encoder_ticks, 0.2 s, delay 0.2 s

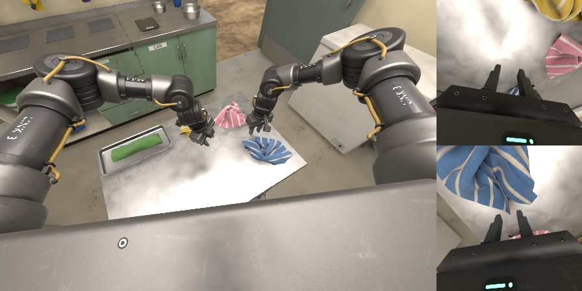R joints 90 26 -124 89 -55 0 -40, 535 -236 907, 0 0 -100, -24 97 0, 32. L joints 86 7 -108 98 -58 -12 52, 481 -4 956, 10 -25 -96, 80 -55 22, 36. Torso joints 856. Base. Head -7 60. Camera 116 4 1535, 49 -7 -87, -12 -99 1
3067,2344,635,3063,1420,2053,1588,32,3025,2130,823,3160,1383,1913,2643,36,856,0,0,2048,1969,2733

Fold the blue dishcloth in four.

3066,2347,634,3062,1422,2053,1584,32,3024,2127,823,3155,1383,1914,2642,36,856,0,0,2048,1969,2733
